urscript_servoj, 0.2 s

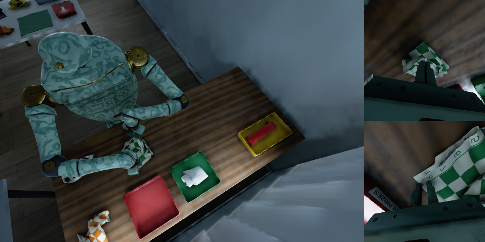R joints 87 15 -98 87 -133 93 155, 493 -35 15, 2 -1 -100, -95 31 -2, 14. L joints 69 26 -76 131 105 -126 89, 350 47 94, 9 -13 -99, 78 62 -1, 2. Torso joints 256. Base. Camera 763 118 1005, -37 21 -91, 50 87 0
servoj([1.5106, 0.2657, -1.7116, 1.5243, -2.3238, 1.6256, 2.7062]) # right
rq_move(222) # right
servoj([1.2051, 0.4497, -1.3224, 2.2837, 1.8338, -2.2000, 1.5604]) # left
rq_move(250) # left
set_torso([0.256])
set_base([0.000, 0.000, 0.0000])

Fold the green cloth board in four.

servoj([1.5060, 0.2665, -1.7166, 1.5269, -2.3350, 1.6195, 2.7146]) # right
rq_move(229) # right
servoj([1.2056, 0.4493, -1.3216, 2.2819, 1.8349, -2.1999, 1.5585]) # left
rq_move(247) # left
set_base([0.000, 0.000, 0.0003])
